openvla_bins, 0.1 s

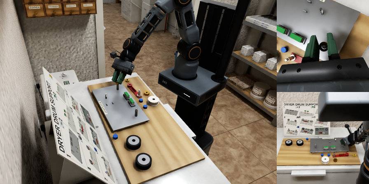R -106 -59 1061, -39 92 -10, -87 -32 38, 20. Camera 657, 6 -81 -58

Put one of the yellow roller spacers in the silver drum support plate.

127 129 129 128 128 128 30
